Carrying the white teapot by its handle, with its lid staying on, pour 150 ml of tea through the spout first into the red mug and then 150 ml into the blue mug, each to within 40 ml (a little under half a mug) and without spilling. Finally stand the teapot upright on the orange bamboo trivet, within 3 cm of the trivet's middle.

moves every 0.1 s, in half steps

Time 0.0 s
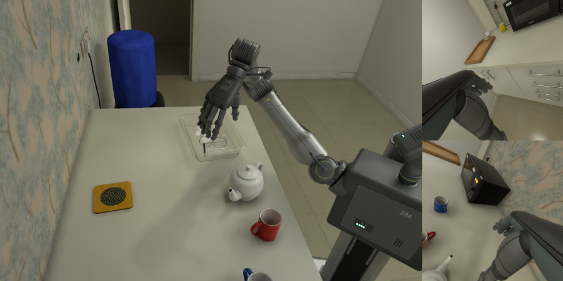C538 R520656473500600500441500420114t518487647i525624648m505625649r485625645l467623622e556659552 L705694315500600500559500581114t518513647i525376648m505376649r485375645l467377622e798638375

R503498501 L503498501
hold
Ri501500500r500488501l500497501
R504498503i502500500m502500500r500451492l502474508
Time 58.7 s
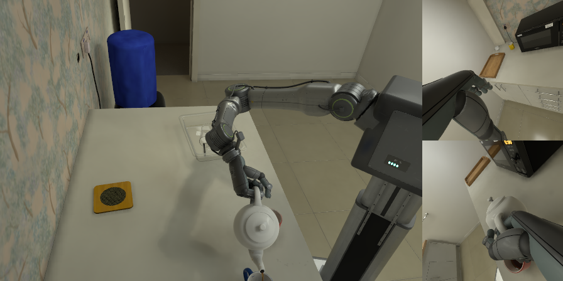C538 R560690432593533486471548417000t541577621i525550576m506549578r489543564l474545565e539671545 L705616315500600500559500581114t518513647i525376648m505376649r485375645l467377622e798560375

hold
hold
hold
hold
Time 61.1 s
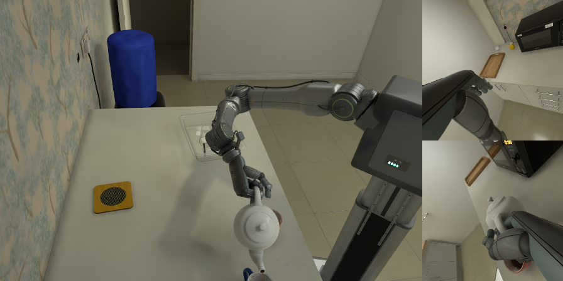C538 R560690432593533486471548417000t541577621i525550576m506549578r489543564l474545565e539671545 L705616315500600500559500581114t518513647i525376648m505376649r485375645l467377622e798560375

hold
hold
hold
Ri500500499
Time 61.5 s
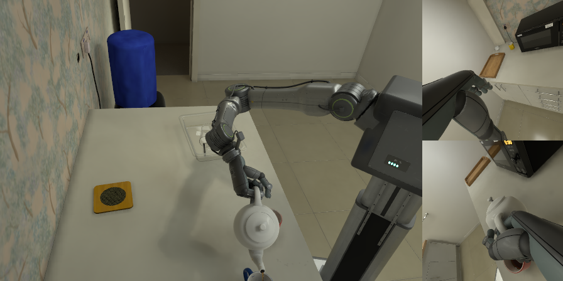C538 R560690432593533486471548417000t541577621i525550576m506549578r489543564l474545565e539671545 L705616315500600500559500581114t518513647i525376648m505376649r485375645l467377622e798560375

hold
hold
hold
hold
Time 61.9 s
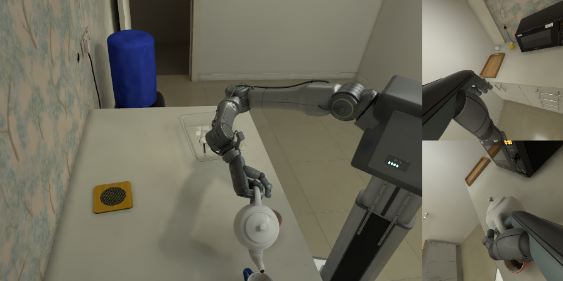C538 R560690432593533486471548417000t541577621i525550576m506549578r489543564l474545565e539671545 L705616315500600500559500581114t518513647i525376648m505376649r485375645l467377622e798560375

hold
R502522513479500502500
R501550524464500500500r498507514
R501576533451500500500i499499499
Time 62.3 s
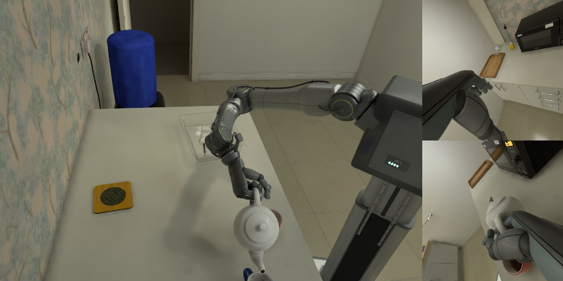C538 R560695434594531483471541413000t541577621i525550576m506549578r489543564l474545565e541673547 L705616315500600500559500581114t518513647i525376648m505376649r485375645l467377622e798560375

R500582536446500500500
R500578531445500501500
R501572524445502501500i500499498
R503568514445502501500
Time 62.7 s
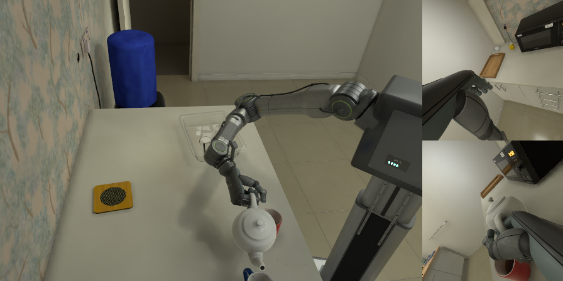C538 R559707438594524476471517406000t541577621i524550576m506549578r489543564l474545565e552686552 L705616316500600500559500581114t518513647i525376648m505376649r485375645l467377622e798560375

R503564510445500501500r497507515
R505558504449500501500
R504548500456500502500
R502528499468504503500r498508514
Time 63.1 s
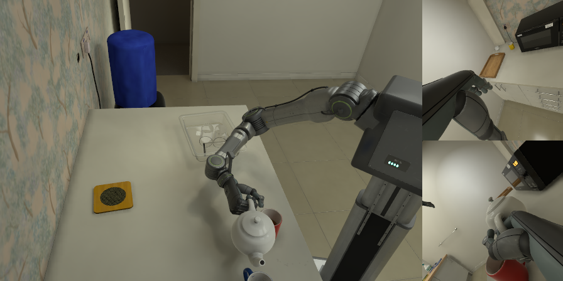C538 R560716439594516470471496404000t541577621i525550576m506549578r488542565l474545565e562701549 L705616315500600500559500581114t518513647i525376648m505376649r485375645l467377622e798560375

R497510499479510504500
R493494499488518504500
R487486497493528504500
R483484493494536505500
